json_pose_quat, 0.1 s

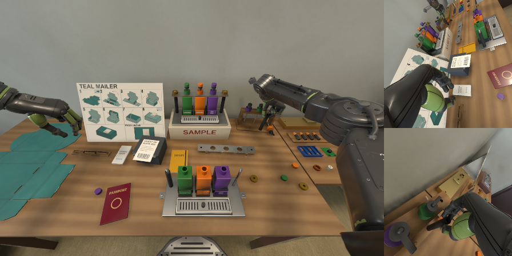R 651 -401 114, 1 -5 -100, 25 -97 5, 12, tips 15 32 125, 24 58 126, 6 59 125, -10 40 66, -21 39 59. L 399 399 237, 0 0 -100, -47 88 -1, 14, tips 15 -32 124, 23 -61 126, 7 -61 125, -10 -40 66, -21 -39 59. Base. Head 0 43. Camera 105 1 531, 73 0 -68, 0 -100 0
{"right": {"position": [0.651, -0.401, 0.114], "rotation": [0.027, 0.992, 0.127, 0.003], "gripper": 0.012, "thumb": [0.015, 0.032, 0.125], "index": [0.024, 0.058, 0.126], "middle": [0.006, 0.059, 0.125], "ring": [-0.010, 0.040, 0.066], "little": [-0.021, 0.039, 0.059]}, "left": {"position": [0.399, 0.399, 0.237], "rotation": [0.001, -0.242, 0.970, -0.003], "gripper": 0.014, "thumb": [0.015, -0.032, 0.124], "index": [0.023, -0.061, 0.126], "middle": [0.007, -0.061, 0.125], "ring": [-0.010, -0.040, 0.066], "little": [-0.021, -0.039, 0.059]}, "base": [0.000, 0.000, 0.000], "head": [0.000, 0.749]}

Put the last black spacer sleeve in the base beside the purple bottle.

{"right": {"position": [0.651, -0.401, 0.115], "gripper": 0.000, "thumb": [0.017, 0.052, 0.117], "index": [0.022, 0.049, 0.122], "middle": [0.006, 0.050, 0.121], "ring": [-0.010, 0.040, 0.063], "little": [-0.020, 0.039, 0.056]}, "left": {"rotation": [0.000, -0.242, 0.970, -0.002], "index": [0.023, -0.062, 0.125], "middle": [0.006, -0.061, 0.124]}, "head": [0.002, 0.749]}
